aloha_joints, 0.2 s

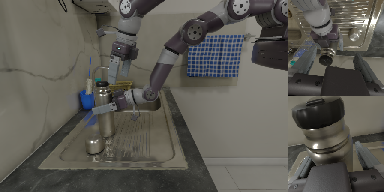R joints -2 87 19 47 -1 -49 0, 737 -167 127, 97 4 -24, 4 -100 0, 94. L joints -28 73 -5 45 0 48 -166, 634 -115 262, 28 -15 -95, 26 96 -8, 94. Torso joints 906. Camera 521 457 364, 4 -95 -30, -100 -3 -3
[-0.488, 1.274, -0.086, 0.780, -0.001, 0.843, -2.904, 1.00, -0.030, 1.518, 0.323, 0.819, -0.013, -0.848, 0.005, 1.00, 0.906]

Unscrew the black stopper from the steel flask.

[-0.488, 1.278, -0.087, 0.775, -0.001, 0.848, -2.904, 1.00, -0.030, 1.521, 0.322, 0.817, -0.014, -0.846, 0.005, 1.00, 0.906]
